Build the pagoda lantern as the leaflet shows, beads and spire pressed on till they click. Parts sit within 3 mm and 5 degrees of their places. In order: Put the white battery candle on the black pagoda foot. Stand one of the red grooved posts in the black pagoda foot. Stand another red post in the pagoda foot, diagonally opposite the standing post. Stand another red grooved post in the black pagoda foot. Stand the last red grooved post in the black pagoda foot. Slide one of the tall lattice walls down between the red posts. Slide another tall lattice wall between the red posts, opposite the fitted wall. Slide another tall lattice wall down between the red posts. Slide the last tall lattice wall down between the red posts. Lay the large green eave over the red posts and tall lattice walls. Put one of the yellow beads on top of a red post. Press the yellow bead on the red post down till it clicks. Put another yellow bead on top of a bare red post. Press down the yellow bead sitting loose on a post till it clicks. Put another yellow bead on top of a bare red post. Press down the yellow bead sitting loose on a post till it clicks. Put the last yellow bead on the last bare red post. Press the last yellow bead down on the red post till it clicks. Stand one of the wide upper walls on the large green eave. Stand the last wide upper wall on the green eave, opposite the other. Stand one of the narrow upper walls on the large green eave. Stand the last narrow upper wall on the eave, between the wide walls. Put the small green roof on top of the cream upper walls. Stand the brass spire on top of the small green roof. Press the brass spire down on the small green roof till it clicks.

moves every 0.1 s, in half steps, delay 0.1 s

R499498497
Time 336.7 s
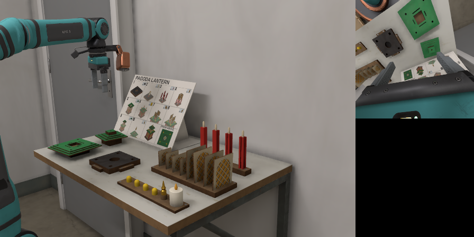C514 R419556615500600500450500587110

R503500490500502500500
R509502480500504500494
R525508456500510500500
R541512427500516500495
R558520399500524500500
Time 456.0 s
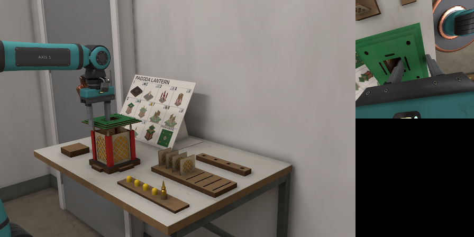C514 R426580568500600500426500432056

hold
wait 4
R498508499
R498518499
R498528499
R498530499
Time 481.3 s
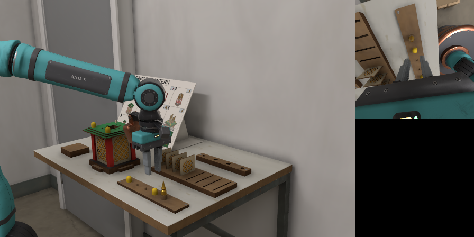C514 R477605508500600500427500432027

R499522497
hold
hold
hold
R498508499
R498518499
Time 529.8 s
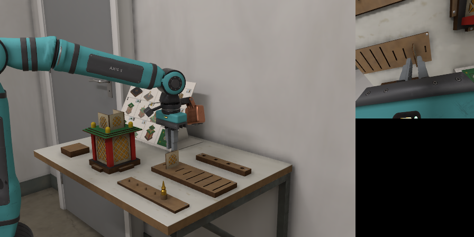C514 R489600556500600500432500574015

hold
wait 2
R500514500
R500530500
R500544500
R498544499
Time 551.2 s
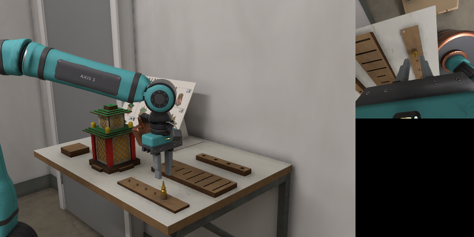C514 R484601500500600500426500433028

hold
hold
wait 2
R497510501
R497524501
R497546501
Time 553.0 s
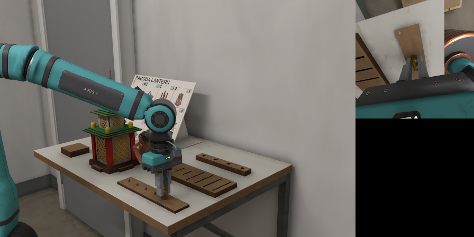C514 R484614500500600500426500433015

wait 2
R498484499
R497468501
R496440505
R490418511
R476400534
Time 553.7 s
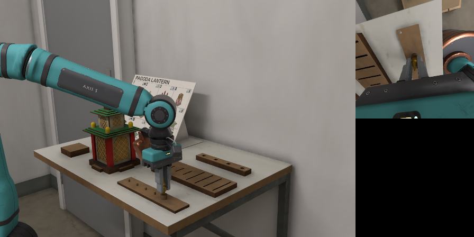C514 R484609500500600500426500433015

R460396558
R445404585
R433416602
R426424611
R423428614
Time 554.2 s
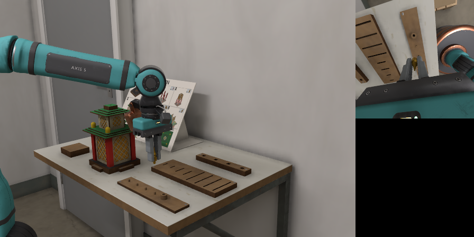C514 R474589515500600499426500433015

R423430614
R425430614
R425430614
R425430614
R425430614
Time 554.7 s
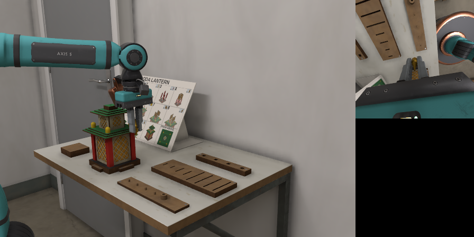C514 R459574540500600499426499433015

R425430614
R425430614
R426430612
R430436606
R438450593
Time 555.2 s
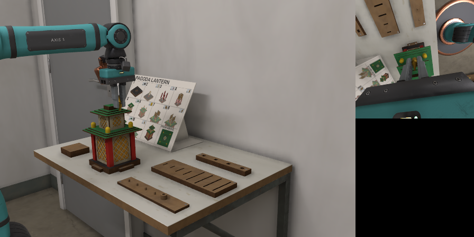C514 R443559564501600499426500433015

R454480571
R467508548
R483526526
R492526512
R497516503
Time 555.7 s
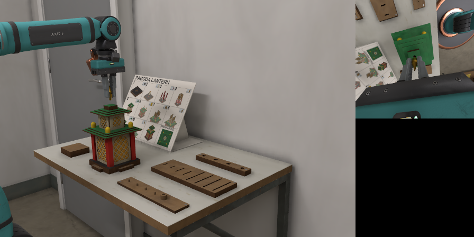C514 R435557576500600499426500433015

hold
hold
hold
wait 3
R499508497
R499518497
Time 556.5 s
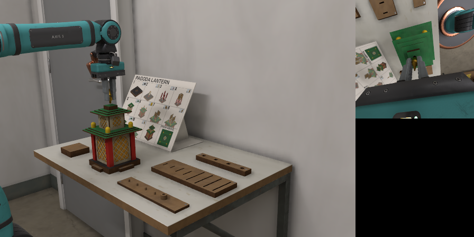C514 R435559577500600500426500433015

R499524497
R498522499
R498512499
hold
hold
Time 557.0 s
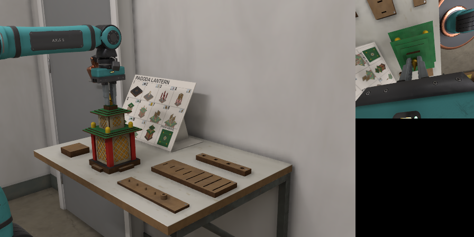C514 R435563576500600500426500433015

R499502497500500500512
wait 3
R498498499
hold
hold
R498486499
R498474499
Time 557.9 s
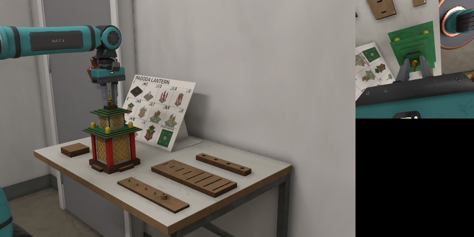C514 R435564576500600500426500433027

R498452499
R498438499
R495440496
R493454496
R493474496
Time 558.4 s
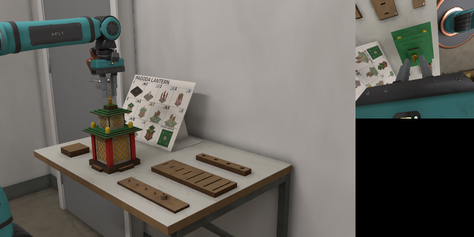C514 R435555576500600500426500433027

hold
hold
R499498497500500500474
hold
hold
hold
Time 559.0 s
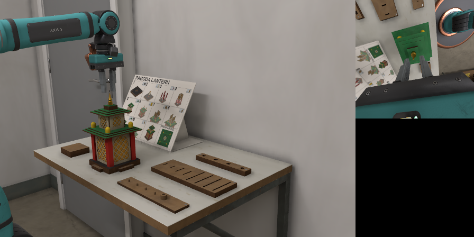C514 R434551576500600500426500433027

hold
hold
R498500499
R498506499
R498514499
R500520500
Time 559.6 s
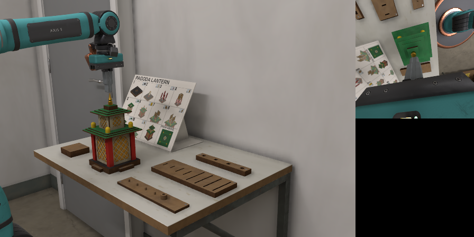C514 R434552576500600500426500433000

R500524500
R500528500
R500532500
hold
hold
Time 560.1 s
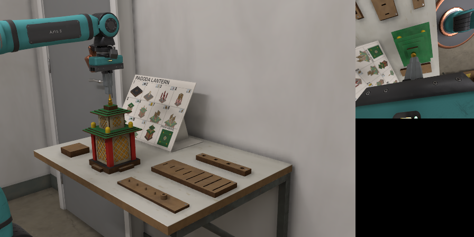C514 R434553576501600500426501433000

hold
R500520500
R500504500
R500480500
R498452499
R498418499
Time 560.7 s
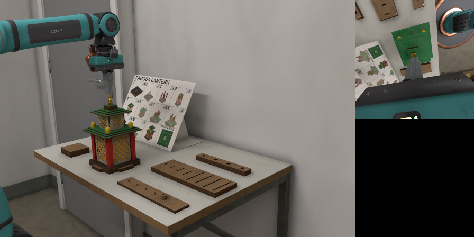C514 R435551576500600500426500433000

R497400497500500500540
R499398497500500500540
R499406497500500500540
R498428499500500500540
R498452499500500500540
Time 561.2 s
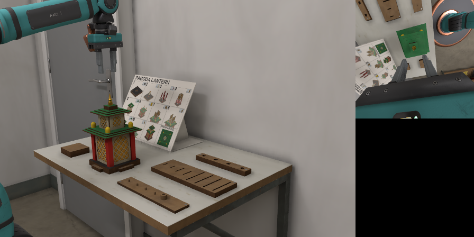C514 R435531576500600500426500433061

R498476499500500500540
R498490499500500500530
hold
hold
hold
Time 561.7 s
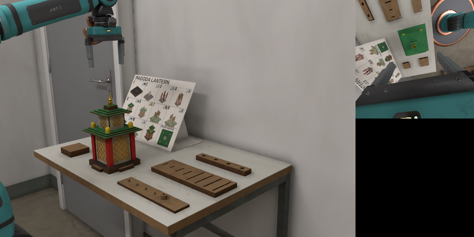C514 R435528576500600500426500433110

hold
hold
hold
hold
hold
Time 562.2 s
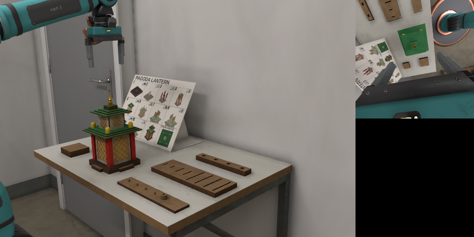C514 R435528576500600500426500433110

done
